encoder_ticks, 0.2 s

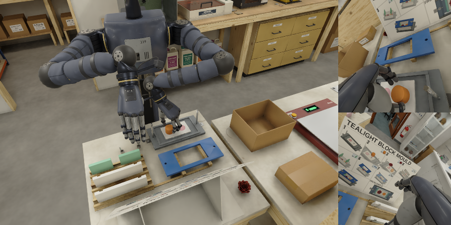R joints 92 20 -73 89 -122 93 -116, 609 -33 281, 0 0 -100, 100 0 0, 96, tips 15 -12 123, 21 106 124, 4 106 125, -13 107 122, -28 104 102. L joints 88 21 -110 123 56 -105 145, 420 91 57, -1 1 -100, -76 -65 0, 47, tips 14 -14 124, 24 -76 125, 6 -77 125, -10 -43 57, -22 -41 51. Torso joints 741. Base. Camera 1110 -3 774, -74 10 -67, 17 98 -4
3100,2272,1218,3064,656,3106,726,96,15,-12,123,21,106,124,4,106,125,-13,107,122,-28,104,102,3047,2286,798,3443,2687,855,3696,47,14,-14,124,24,-76,125,6,-77,125,-10,-43,57,-22,-41,51,741,0,0,2048

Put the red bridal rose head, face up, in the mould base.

3101,2269,1221,3061,656,3110,723,96,15,-12,123,21,106,124,4,106,125,-13,107,122,-28,104,102,3117,2348,795,3453,2704,905,3608,66,15,-6,124,24,-87,125,6,-87,125,-10,-41,61,-21,-39,56,739,0,0,2048
